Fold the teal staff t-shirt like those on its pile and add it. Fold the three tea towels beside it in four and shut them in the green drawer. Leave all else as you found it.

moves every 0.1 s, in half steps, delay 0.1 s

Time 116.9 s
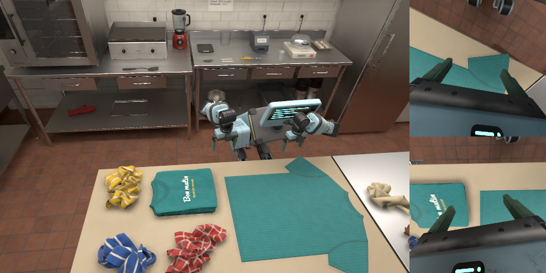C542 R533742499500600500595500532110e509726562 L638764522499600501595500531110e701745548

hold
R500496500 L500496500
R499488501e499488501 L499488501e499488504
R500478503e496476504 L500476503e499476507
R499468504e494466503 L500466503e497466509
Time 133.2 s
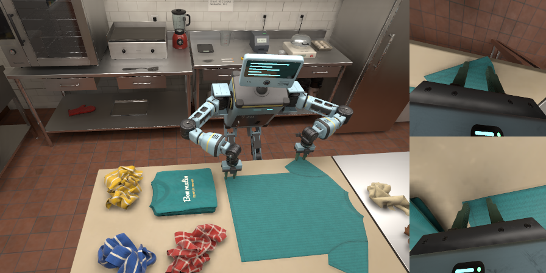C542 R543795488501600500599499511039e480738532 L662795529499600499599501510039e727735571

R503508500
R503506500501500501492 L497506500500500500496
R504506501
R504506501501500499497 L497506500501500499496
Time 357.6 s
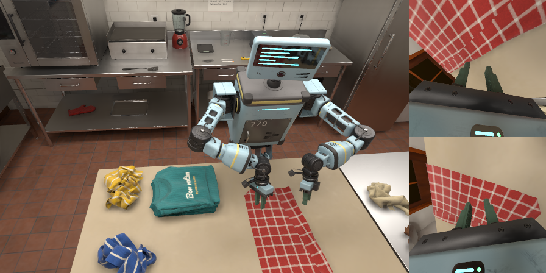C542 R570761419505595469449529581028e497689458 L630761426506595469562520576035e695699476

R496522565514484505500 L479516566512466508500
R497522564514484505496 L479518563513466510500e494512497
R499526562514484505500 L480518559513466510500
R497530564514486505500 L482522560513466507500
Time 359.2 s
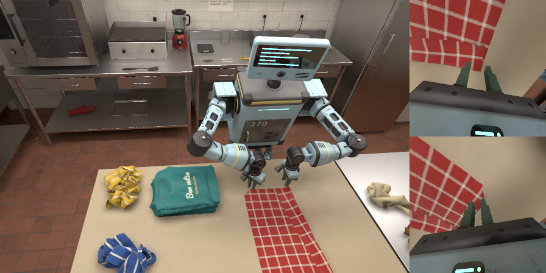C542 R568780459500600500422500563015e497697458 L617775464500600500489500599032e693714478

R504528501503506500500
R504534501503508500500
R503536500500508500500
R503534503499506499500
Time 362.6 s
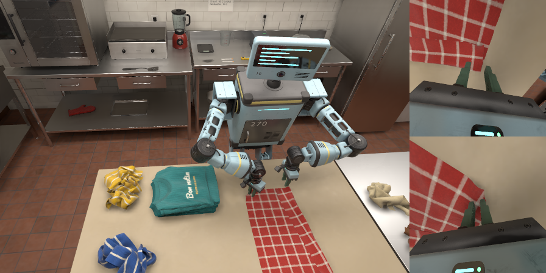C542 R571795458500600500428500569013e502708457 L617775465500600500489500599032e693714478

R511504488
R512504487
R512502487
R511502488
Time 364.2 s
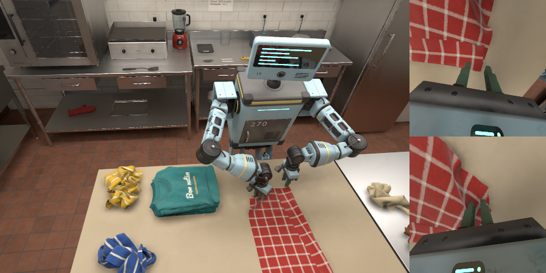C542 R578793452500600500429500570016e508708455 L617775464500600500489500599032e693714478

R494466503500522500500
R490470507500528500506
R486476512500530500500
R483480515500530500500
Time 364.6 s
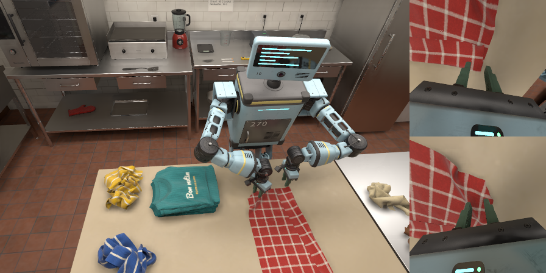C542 R576786453500600500442500581028e505704456 L617775464500600500489500599032e693714478

R486486514500524500500
R489494512500518500500
R493498507
R497500503500502500503
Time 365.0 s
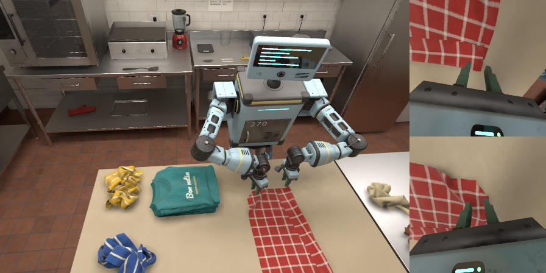C542 R573783456500600500456500590028e502704457 L617775464500600500489500599032e693714478

hold
hold
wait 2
R500500497500508500500e501494499
R500500494500516500500
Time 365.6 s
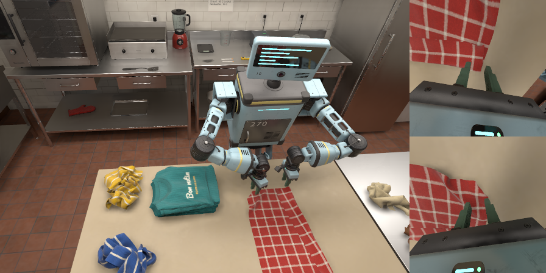C542 R573783456500600500457500590031e501704457 L617775464500600500489500599032e693714478

R500500492501526499500
R498500490501532499500
R498500490500534500500
R498500490500536500500
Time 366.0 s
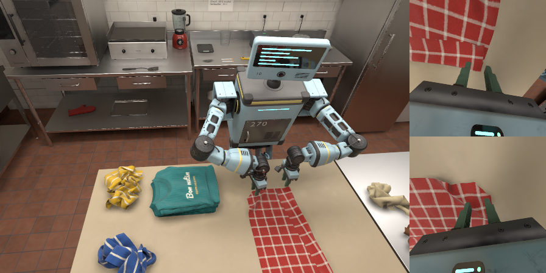C542 R573783454500600500476500597031e501704457 L617775464500600500489500599032e693714478

R498502490500536500500
R498502490500536500500
R498500490500536500500e500500500
R498500490501534499500e500498500
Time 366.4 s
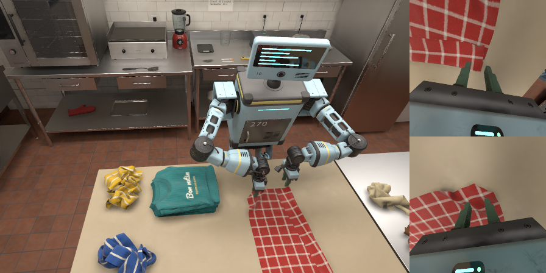C542 R573783452500600500504500600031e500706458 L617775464500600500489500599032e693714478

R498500490501534499500
R498502490500536500500
R500502492500536500500
R498502493500534500500
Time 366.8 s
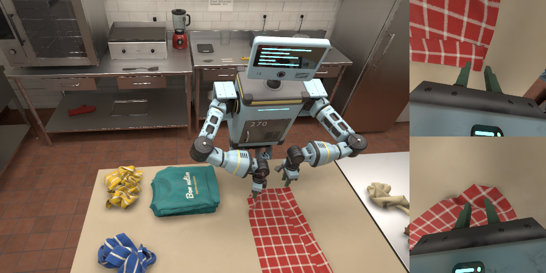C542 R572783450500600500531500595031e500706458 L617775464500600500489500599032e693714478

R497502492500534500500
R497502492500536500500
R498502493500536500500
R498502493500534500500
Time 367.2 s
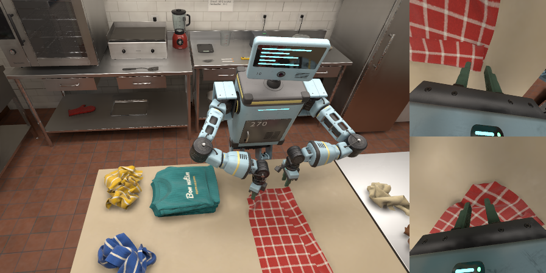C542 R572784448500600500555500583031e500708458 L617775464500600500489500599032e693714478

R498502493500534500500e499500501
R498502493501536499500
R498506493500536497500
R497510494500536500500
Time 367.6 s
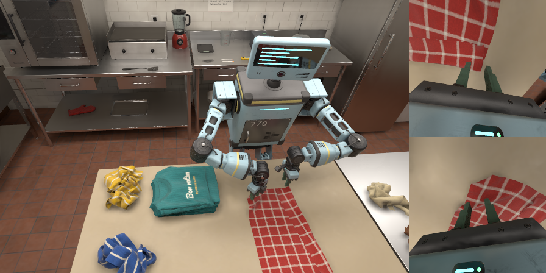C542 R571784446500600501576499565031e499708459 L617775464500600500489500599032e693714478

R498510493500534500500
R500512494500534500500
R498514496500536500500e500506500
R498514496500536500500
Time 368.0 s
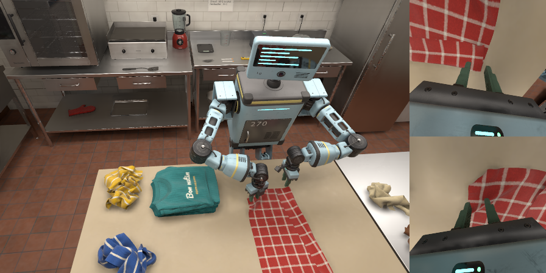C542 R571787445500600501591500542031e499711459 L617775464500600500489500599032e693714478

R497516494500534500500
R498516496499534499500
R500514497500528500500
R498510496500520500500
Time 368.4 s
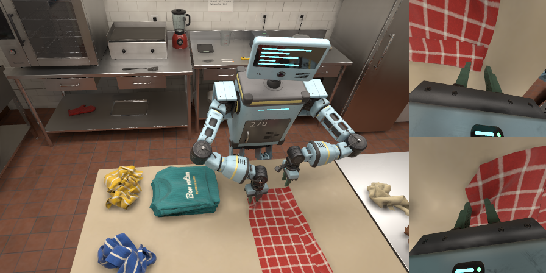C542 R570790444500600500599500517031e499714460 L617775464500600500489500599032e693714478

hold
hold
R501500501500500500500
hold
hold
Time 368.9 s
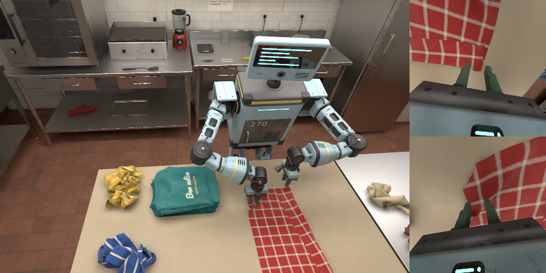C542 R570791444500600500599500511031e499715460 L617775464500600500489500599032e693714478

R500504500
R500506500
R500510500
R500510500
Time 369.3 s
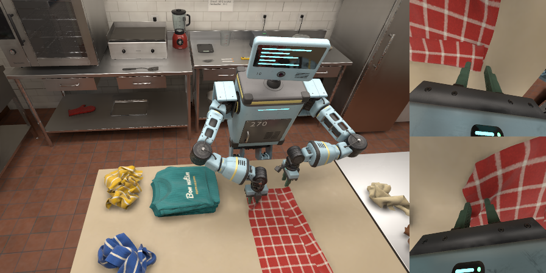C542 R570792444500600500599500511031e499715460 L617775464500600500489500599032e693714478

R499510501
R500512500
R500512500
R500510500
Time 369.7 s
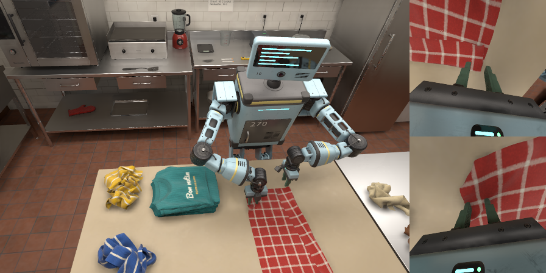C542 R570794444500600500599500511031e500717460 L617775464500600500489500599032e693714478

R500510500
R500508500
R500500500500500500497
R500500500500500500490
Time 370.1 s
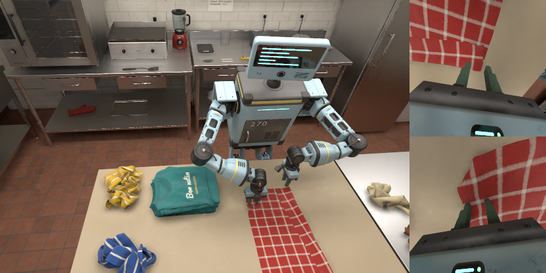C542 R570796444500600500599500511031e500717460 L617775465500600500489500599032e693714478

R500500500500500500505
R500500500500500500509
hold
hold
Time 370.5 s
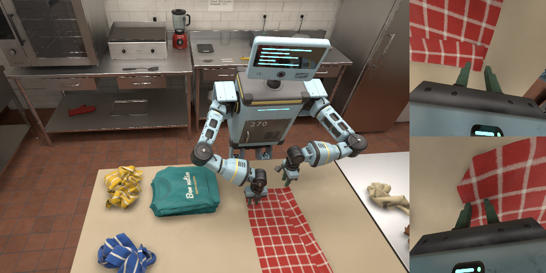C542 R570795444499600500599501511032e500717460 L617775464500600500489500599032e693714478

hold
R500502500
R500504500
R500506500
R500508500
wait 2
R500506500500500497500
hold
